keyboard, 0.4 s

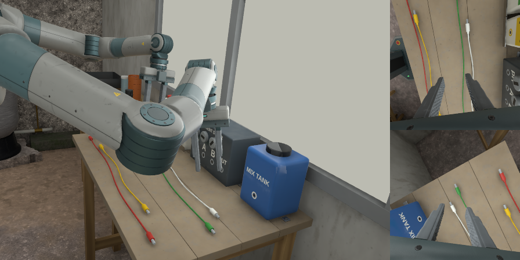R 75 399 811, 18 98 -5, -98 18 11, 48. L -130 377 1208, -6 99 -14, 85 12 51, 48. Base. Camera 591, 3 34 94, 100 -9 0

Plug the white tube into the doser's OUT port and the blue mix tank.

R> d9 f47 w36 k11 q12 j2 x8 L> f50 w30 i12 q1 j6 x8
